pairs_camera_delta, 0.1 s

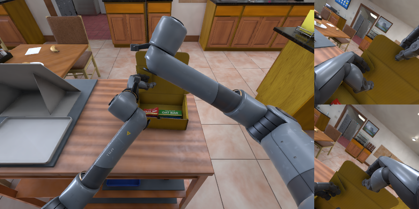R 2 -194 564, -3 36 93, -4 -93 36, 0, tips 16 39 123, 24 53 125, 6 52 123, -13 50 121. L -34 -101 621, 72 -20 67, 65 53 -54, 33, tips 17 -21 123, 25 -68 124, 6 -73 125, -15 -73 121. Base. Head 0 45. Camera 1398, 0 -71 -71

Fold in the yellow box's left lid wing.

R: position x=-1 y=+2 z=+1 rotation rx=-0.1 ry=+0.1 rz=-0.1 thumb thumb_x=+4 thumb_y=+31 thumb_z=-16 index index_x=-2 index_y=-19 index_z=-10 middle middle_x=+0 middle_y=-5 middle_z=-3 ring ring_x=+1 ring_y=-6 ring_z=-3 | L: position x=-14 y=+16 z=-15 rotation rx=-0.8 ry=+0.5 rz=+2.4 grip=+2 thumb thumb_x=+0 thumb_y=+0 thumb_z=+0 index index_x=+0 index_y=-5 index_z=+1 middle middle_x=+0 middle_y=+1 middle_z=-1 ring ring_x=+0 ring_y=+0 ring_z=-1
